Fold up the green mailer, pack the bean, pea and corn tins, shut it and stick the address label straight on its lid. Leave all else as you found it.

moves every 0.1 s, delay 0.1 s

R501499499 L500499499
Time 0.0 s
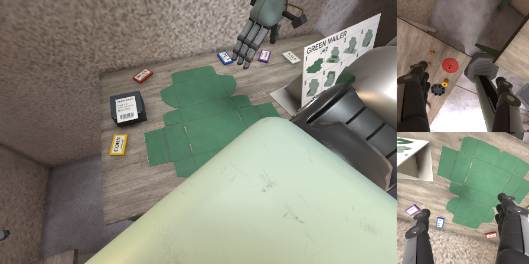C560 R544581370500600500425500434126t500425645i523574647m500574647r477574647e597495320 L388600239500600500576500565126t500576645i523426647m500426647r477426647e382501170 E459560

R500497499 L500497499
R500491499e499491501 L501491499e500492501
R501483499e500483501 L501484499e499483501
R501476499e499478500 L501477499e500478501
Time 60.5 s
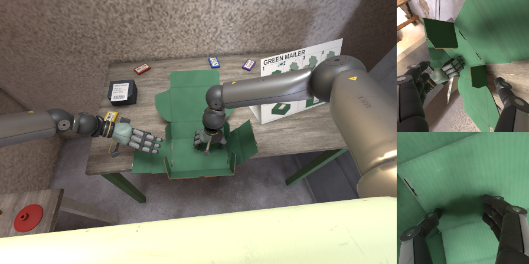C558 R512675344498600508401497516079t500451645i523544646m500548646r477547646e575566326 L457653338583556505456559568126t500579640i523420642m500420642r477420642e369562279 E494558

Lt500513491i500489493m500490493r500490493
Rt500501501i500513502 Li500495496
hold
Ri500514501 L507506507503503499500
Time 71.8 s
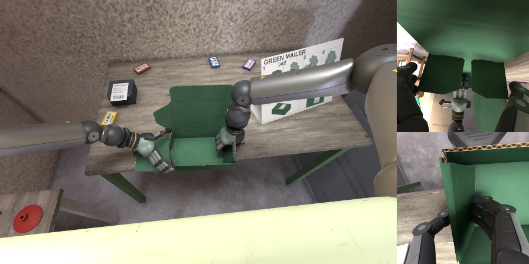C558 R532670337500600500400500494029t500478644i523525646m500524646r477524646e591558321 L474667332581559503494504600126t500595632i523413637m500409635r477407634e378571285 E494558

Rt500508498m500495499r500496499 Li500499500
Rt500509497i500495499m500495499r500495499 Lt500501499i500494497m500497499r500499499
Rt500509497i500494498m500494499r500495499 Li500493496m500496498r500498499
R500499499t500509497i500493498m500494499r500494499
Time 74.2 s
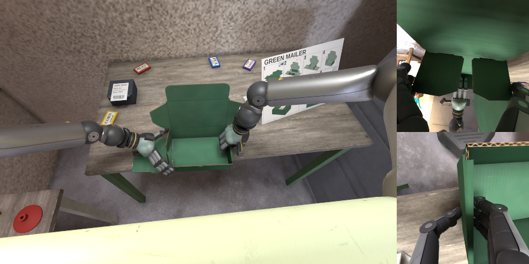C558 R533669337478598498403478494003t500492641i523513646m500513645r477513645e608559311 L474667332581559503494504600126t500597630i523405633m500405633r477405633e378571285 E494558

R504498500500500512500i500485494m500485494r500486494
R501498500500500500500t500519490i500484493m500484493r500485494 Lt500499501
R498499499501500487500
R496499499501500478500e460491530
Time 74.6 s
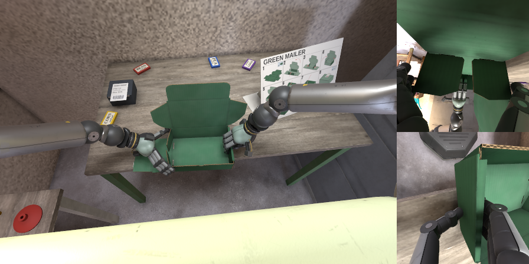C558 R534669338469595498405469494003t500493641i523514646m500513646r477513646e609560311 L474667332581559503494504600126t500597630i523405633m500405633r477405633e378571285 E494558

R496499499502500475500
R497498500502500480500
R499498499501500490500
Rt500521488i500486494r500487494
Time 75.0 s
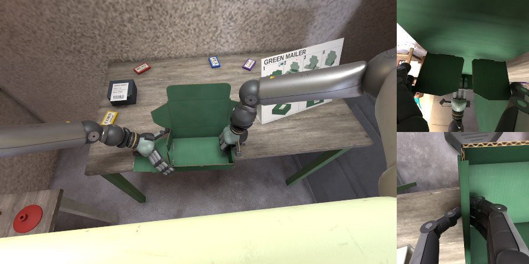C559 R533669337499600500400499494003t500491643i523512646m500512645r477511645e594557320 L474667332581559503494504600126t500596631i523405633m500405633r477405633e379571285 E494558

hold
R501500499
hold
hold
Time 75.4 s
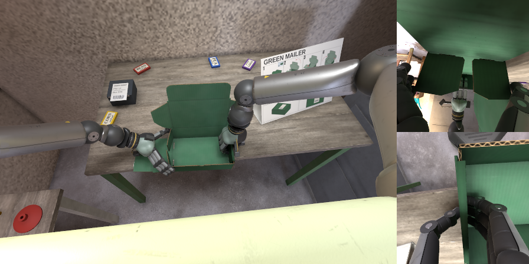C558 R533669337499600500400499494003t500491643i523512646m500512645r477511645e593557321 L474667332581559503494504600126t500596631i523405633m500405633r477405633e378571285 E494558

hold
R500504499501500493500
R499508499501500487500
R498508499501500489500
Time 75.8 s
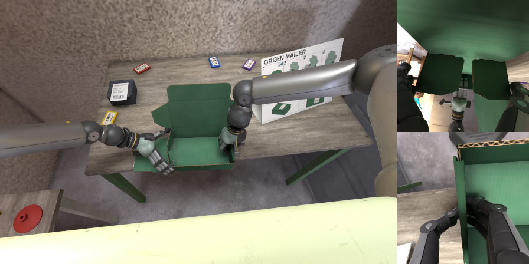C558 R533670337506600501400506494003t500490643i523512645m500511645r477511645e586558323 L474667332581559503494504600126t500596631i523405633m500405633r477405633e378571285 E494558

R499510499500500494500
R501512499500500498500t500525486i500488496m500488496r500489496
R501513499
R502513499
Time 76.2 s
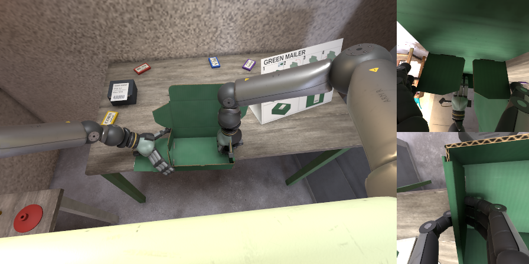C558 R533671338514599501401514494003t500489643i523510644m500510644r477509644e582559325 L474667333581559503494503600126t500596631i523405633m500405633r477405633e379571286 E494558

hold
hold
hold
R501506499
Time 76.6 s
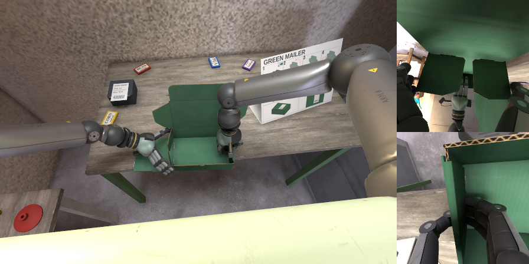C558 R533671338514599501401514494003t500489643i523510644m500510644r477509644e582560325 L474667333581559503494503600126t500596631i523405633m500405633r477405633e379571286 E494558

R501501499500500500500t500520489i500492497m500492497r500493497
R501500500t500507497i500497499m500497499r500497499
Rt500499500i500500499m500500499r500500499
Rr500500499
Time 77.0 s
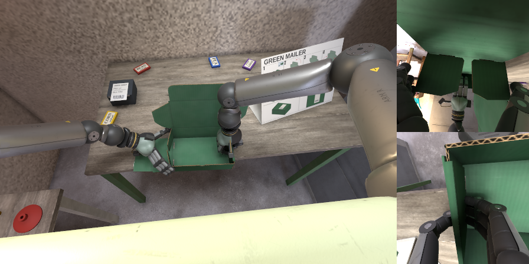C558 R533671338514599501401514494006t500487644i523511645m500510644r477510644e582559324 L474667332581559503494504600126t500596631i523405633m500405633r477405633e378571285 E494558

Ri500501500m500501500r500501500
Rt500500499i500501500m500501500
Rt500498499i500503500m500503500r500503500
Rt500493500i500507501m500507501r500508501
Rt500491501i500510502m500510502r500511502
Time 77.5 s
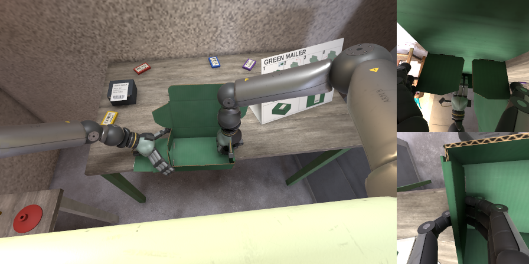C558 R533671338514599501401514494009t500486643i523512644m500512644r477511644e582559324 L474667332581559503494504600126t500596631i523405633m500405633r477405633e378571285 E494558

Ri500507502m500508502r500508502
Rt500496501m500504501
Rm500501501r500501501
R500497499500500501500t500498501i500501501m500501501r500501501
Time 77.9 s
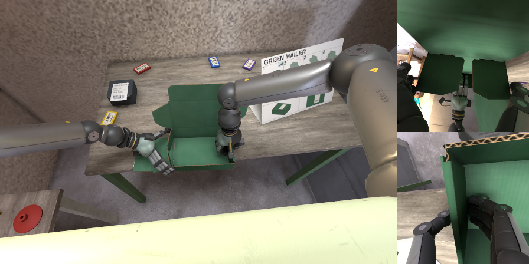C558 R533671338514599501401514494025t500478644i523521646m500521646r477521646e582559324 L474667332581559503494504600126t500596631i523405633m500405633r477405633e378571285 E494558

R498485498500500505500
R497472498499500509500t500499500e523482495
R500467498499500508500
R504468499499500506500t500501500r500499500
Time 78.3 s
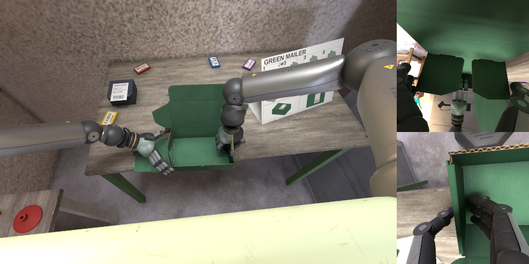C559 R532663337505600501400505494027t500477645i523522647m500522647r477522647e591553322 L474667332581559503494504600126t500596631i523405633m500405633r477405633e378571285 E494558

R508474499499500504500
R510482500500500502500
R511492500
R510501500
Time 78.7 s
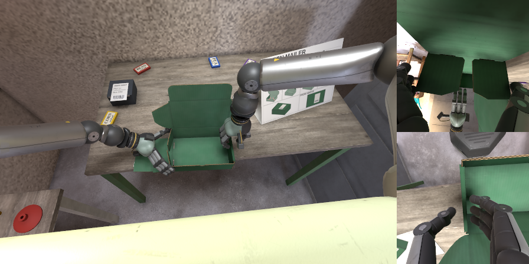C558 R535653337500600500400500494026t500477645i523522647m500522647r477521647e598548319 L474667332581559503494504600126t500596631i523405633m500405633r477405633e378571285 E494558

R506507500
R502510499
R500511499
R501512498m500499500
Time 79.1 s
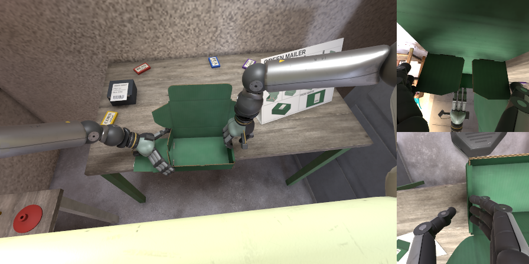C558 R537656338500600500400500494026t500477645i523521647m500521647r477520646e599550319 L474667332581559503494504600126t500596631i523405633m500405633r477405633e378571285 E494558

hold
Rr500501500
R504508498500500499500i500504503
Ri500505504
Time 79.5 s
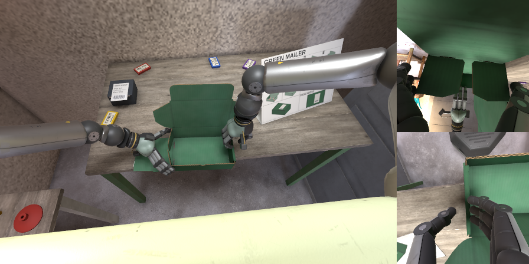C558 R537657338499600500400499494026t500477645i523518644m500521647r477521646e599551319 L474667332581559503494504600126t500596631i523405633m500405633r477405633e379571286 E494558

Ri500506504
Ri500507505
hold
Ri500508505
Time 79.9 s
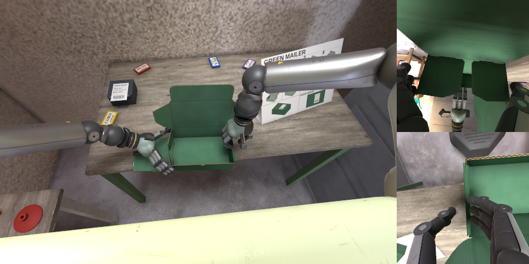C558 R537657338499600499400499494026t500477645i523518644m500521647r477521646e599551319 L474667332581559503494504600126t500596631i523405633m500405633r477405633e379571286 E494558

Ri500508505
Ri500509505
Ri500509505m500500499
R503506498i500510505
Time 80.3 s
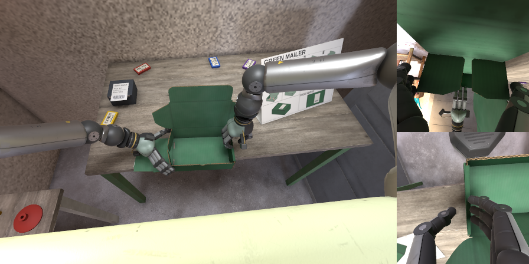C558 R537657338499600499400499494026t500477645i523519645m500521647r477522646e599551319 L474667332581559503494504600126t500596631i523405633m500405633r477405633e379571286 E494558

R502503499501500499500m500499499
R501499499501500500500i500510505
R501492499i500505502m500499500
R502485498501500499500t500497500i500499498m500502501r500502500e499490501
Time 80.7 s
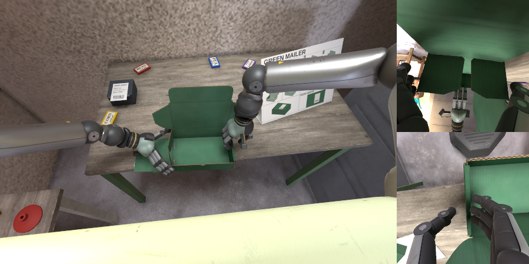C559 R537656338499600499400498494026t500477645i523528650m500521646r477522646e600550318 L474667332581559503494504600126t500596631i523405633m500405633r477405633e378571285 E494558

R501482498t500494500i500499496m500506500r500506500e498487502
R501484498t500490500i500503497m500510500r500509500
Rt500488500i500508498m500512500r500511500
Rt500487500i500511499m500512500r500512500
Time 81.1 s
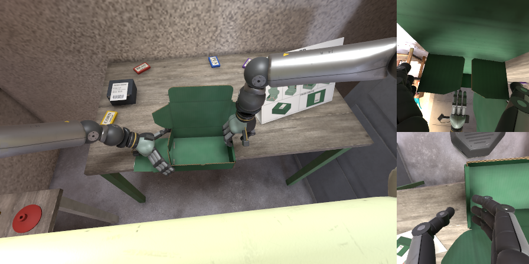C558 R537650337500600500400500494035t500473645i523527647m500526646r477526647e600546318 L474666332581559503494504600126t500596631i523405633m500405633r477405633e378571285 E494558

Rt500487500i500512500m500512500r500512500
Rt500487500i500512500m500512500r500512500
R500499499t500487500i500512500m500512500r500512500
Rt500487500i500512500m500512500r500512500
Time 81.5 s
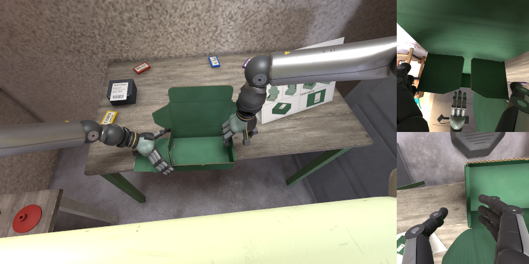C558 R537649337499600500400499494065t500458645i523541647m500541647r477541647e600545318 L474666332581559503494504600126t500596631i523405633m500405633r477405633e378571285 E494558

Rt500487500i500512500m500512500r500512500
Rt500489500i500510500m500510500r500510500
hold
hold
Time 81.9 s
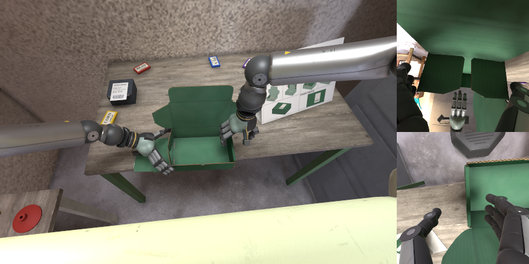C558 R537649337499600500400499494092t500445645i523554647m500554647r477554647e600545318 L474666332581559503494504600126t500596631i523405633m500405633r477405633e378571285 E494558

hold
hold
R490499499500486499500
R480499499500472499500
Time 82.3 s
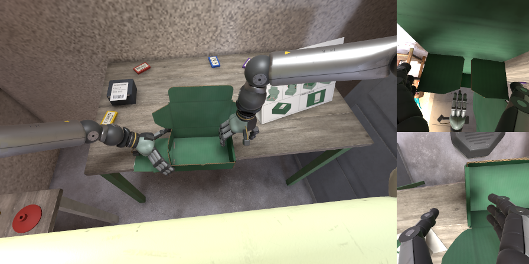C558 R537649337499600500400499494095t500443645i523556647m500556647r477556647e600545318 L474666332581559503494504600126t500596631i523405633m500405633r477405633e378571285 E494558

R476499499500468500500
R476499498500468500500
R476499498500468499500e473495511
R477500498500468499500e472495510 Lt500501499i500498499m500498499r500498499
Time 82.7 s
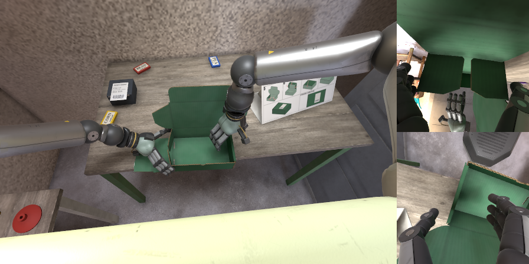C558 R528649337500600500413500451096t500442645i523556647m500556647r477556647e591544322 L474667332581559503494504600126t500596631i523405633m500405633r477405633e378571285 E494558

R480508499500472500500e476500508 Lt500505495i500494496m500494496r500494496
R484518499500477500500 L500499499t500506494i500493495m500493495r500493495
R492529499500488500500 L495498499i500495497
R498536498500496500500 L488495498
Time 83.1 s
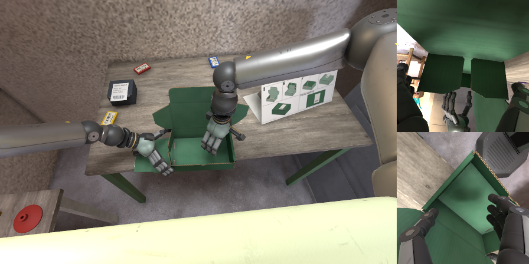C558 R519654337501600500442501419096t500442645i523556647m500556647r477556647e580545326 L474667332581559503494504600126t500599628i523401631m500402631r477401631e378571285 E494558

R501536498 L485491498m500497498r500497498
R501532499 L484486498
R502525499 L483480498
R501518499 L484476498
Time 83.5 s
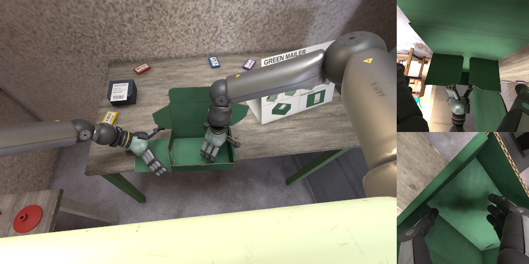C558 R518671337502600500445501417096t500442645i523556647m500556647r477556647e576557326 L467663332581559503494504600126t500602625i523398629m500398629r477398629e373566280 E494558

R500515499 L490484498
R501513499
R501513499
L501500501
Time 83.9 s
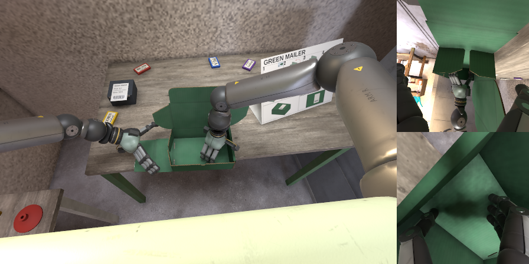C558 R518675338500600499445499417096t500442645i523556646m500556646r477556646e576560327 L463657332581559503494503600126t500602625i523398629m500398629r477398628e371564280 E494558

hold
hold
hold
hold
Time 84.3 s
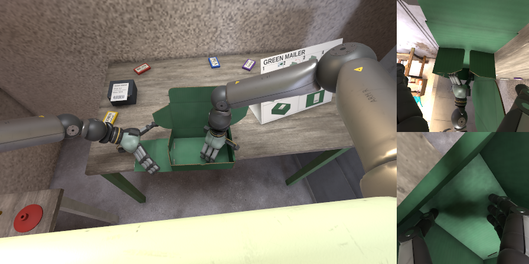C558 R518675338500600499445499416096t500442645i523556646m500556646r477556646e576560327 L463657332581559503494503600126t500602625i523398629m500398629r477398628e371564280 E494558

Rm500501501 L500499501
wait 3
Rr500500502
Lt500497503i500504503m500504503r500504503
L500499500t500488511i500513510m500512510r500513510
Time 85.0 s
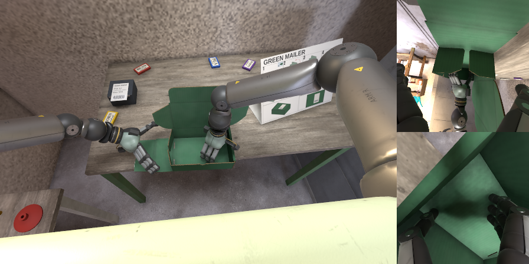C558 R518675338499600499445499417097t500442645i523557647m500556647r477556646e576560327 L463657332581559503494503600126t500602625i523398629m500398629r477398629e371564280 E494558

Lt500479517i500522515m500522515r500522515
Ri500499500 Lt500476518i500524515m500523515r500523515
Lt500481513i500518510m500519510r500518510
hold
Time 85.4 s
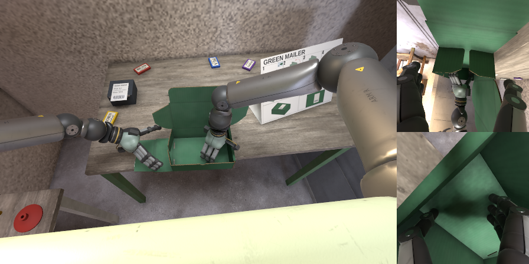C558 R518675338499600499445498416096t500442645i523557647m500556647r477556647e576560327 L463657332581559503494503600126t500585640i523419643m500418643r477418643e371564280 E494558

Lr500505502
hold
L501499500499498499500t500497501i500503501m500503501r500503501
L501497500493489495500t500496501i500502501m500501501r500502501
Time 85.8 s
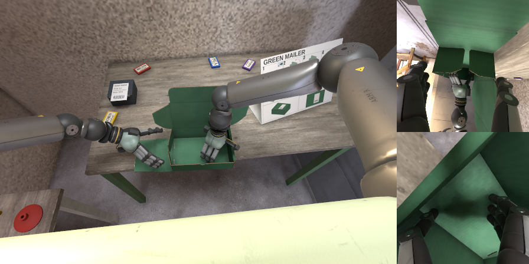C558 R518675338499600499445498417096t500442645i523556647m500556647r477556647e576560327 L463657332581558503493504600126t500576645i523426646m500426646r477426646e370564279 E494558

L500495500486478492500t500492503i500505502m500505502r500505502
Rr500500501 L500495500483473490500t500499500i500501500m500501500r500501500
L500494501483473489500t500498499i500504499m500505499r500504499
Ri500499501 L501493501483474490500t500496498i500506499m500506499r500506499e492508479
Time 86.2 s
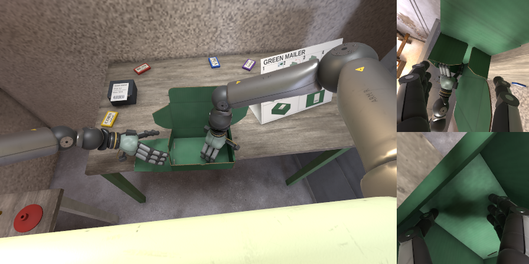C558 R518675338499600499445498417097t500442645i523556647m500556647r477556647e576560327 L463655333584551518464526590125t500572646i523429648m500429647r477429647e367567272 E494558

L501493501483473490500t500492499i500509499m500509499r500509499e493505481
L502494501483473490500t500490500i500510500m500510500r500510500e494505482
Ri500499500 L502494500483473490500t500491500i500510500m500505500r500505500e495506483
L502493500484473490500t500493500i500504500m500505500r500505500e496505486
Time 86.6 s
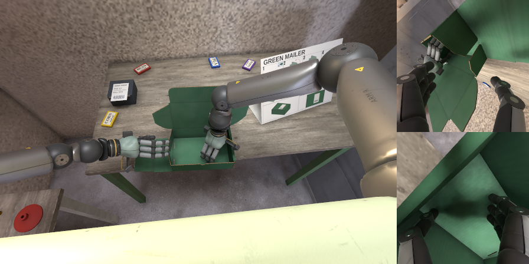C558 R518675338499600499445498417096t500442645i523556647m500556647r477556647e576560327 L463651334578546542438557553104t500562646i523441647m500440647r477440647e363571261 E494558

L502493501484473490500t500494499i500505500m500506500r500506500
L502493501483473489500t500494499i500504500m500509500r500509500
L503493501483473489500t500493499i500506500m500506500r500506500
L502493502483474490500t500492500i500508500m500505500r500506500
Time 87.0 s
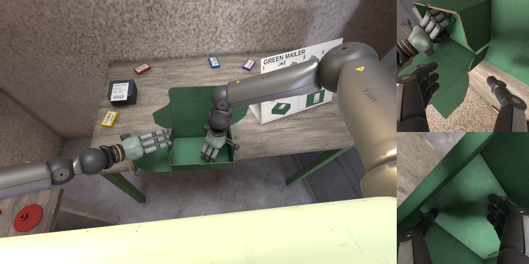C558 R518675338499600499445498417097t500442645i523556647m500556647r477556647e576559327 L464648335565548559435575509090t500555645i523446647m500448647r477447647e362573257 E494558

Rr500501500 L503493502483473490500t500493500i500510500m500506500r500506500
L503493502483473490500t500493500i500511500m500509500r500508500
L503492502483473490500t500493500i500505500m500506500r500506500
L503492502483473490500t500493500i500505500m500507500r500507500e506503514
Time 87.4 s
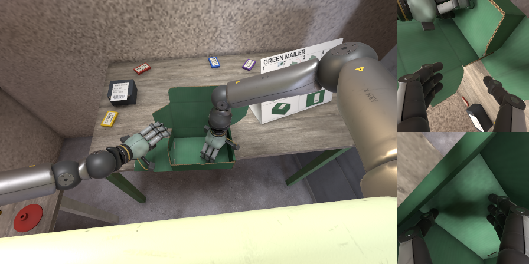C558 R518675339499600499445498417097t500442645i523556647m500556647r477556646e576559327 L464645336549556567450581470077t500549645i523456647m500454647r477453647e363575257 E494558

L502493504484475491500t500493500i500505500m500505500
L501496510491485495500t500493500m500505500r500505500
L500498516t500494500i500505500m500505500r500505500
L499500518499499500500r500505500
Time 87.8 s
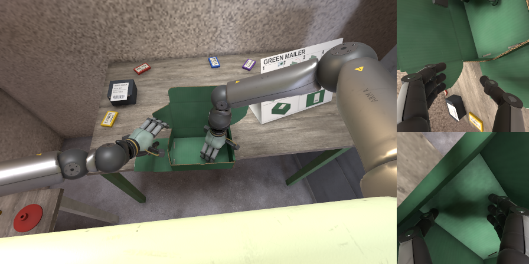C558 R518675338499600499445499417097t500442645i523556647m500556646r477556646e576559327 L464643340535564569471577443063t500541645i523461647m500460647r477460647e366576264 E494558

L499500519t500493500i500504500m500504500r500504500
L499500520t500484497i500509499m500509499r500508499
Rr500500501 L499501519t500499500i500501500m500501500r500500501
L499500519t500503500i500498500r500499500
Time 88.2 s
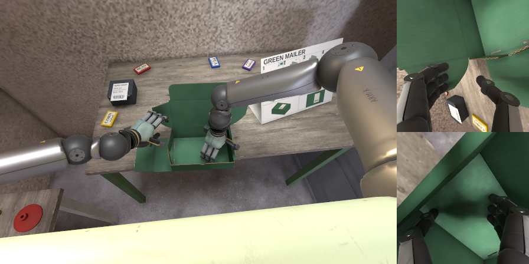C558 R518675338499600499445499417097t500442645i523556647m500556646r477556646e576559327 L464643347535564568471577443049t500533644i523467646m500466646r477466646e367576267 E494558

L499499518r500496501
L499500514r500495500
L500500507i500499500
L501500491r500495501e498497498
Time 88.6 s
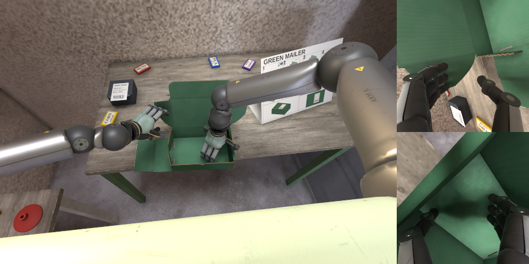C558 R518675338499600499445499417097t500442645i523556647m500556647r477556646e576559327 L463643353535564568471577443056t500538645i523463647m500464647r477465646e369576271 E494558

L502500476r500495501
L503500469
L500501467500501500500
L487504460500505500500r500501500
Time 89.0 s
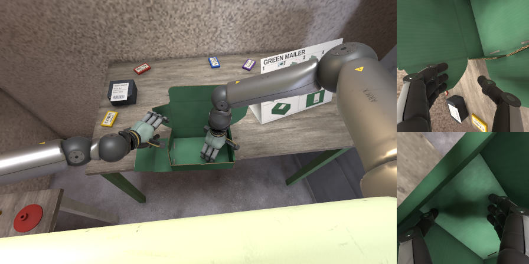C558 R518675338499600499445499417097t500442645i523556647m500556647r477556646e576559327 L464643343535564568471577443057t500538645i523463647m500464647r477461647e367575267 E494558

L473506453500509500500r500502499
Ri500498500 L467507448500511500500
L467507447500512500500
L469509449500511499500
